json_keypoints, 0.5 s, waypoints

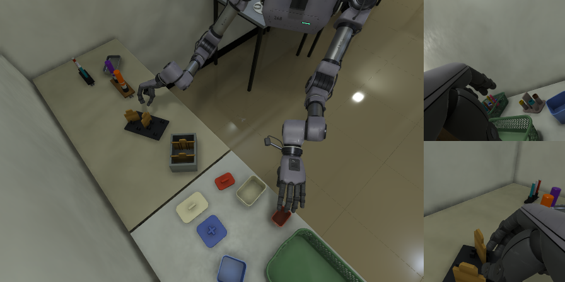R 527 -578 150, 52 -13 -84, -11 -99 8, 18, tips 15 30 124, 22 63 125, 5 63 126, -11 40 66, -27 38 59. L 816 116 269, 55 11 -83, -82 -12 -56, 96, tips 15 12 123, 26 -105 124, 5 -106 125, -16 -106 122, -40 -102 103. Base. Camera 1065 -32 996, -45 -17 -88, -32 95 -1
{"right": {"points": [465.1, -562.6, 251.2, 529.5, -559.4, 148.2, 525.2, -597.0, 151.3], "thumb": [14.7, 30.2, 124.3], "index": [21.9, 63.2, 125.2], "middle": [5.0, 63.2, 125.6], "ring": [-11.3, 40.4, 66.2], "little": [-27.1, 37.7, 59.5]}, "left": {"points": [750.6, 102.8, 368.1, 768.8, 109.6, 236.2, 864.0, 123.0, 301.1], "thumb": [15.0, 12.0, 123.1], "index": [25.9, -105.4, 124.4], "middle": [5.0, -106.2, 125.3], "ring": [-16.1, -106.3, 121.7], "little": [-39.7, -102.0, 103.2]}, "base": [0.0, 0.0, 0.000]}

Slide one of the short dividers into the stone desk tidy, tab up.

{"right": {"points": [503.6, -566.0, 220.4, 568.1, -562.6, 117.5, 563.7, -600.5, 120.6], "thumb": [14.8, 31.2, 124.3], "index": [22.3, 63.2, 125.2], "middle": [5.0, 62.2, 125.6], "ring": [-11.4, 40.4, 66.2]}, "left": {"points": [750.3, 102.8, 368.1, 768.6, 109.6, 236.2, 863.8, 123.0, 301.1]}, "base": [0.0, -0.1, 0.000]}
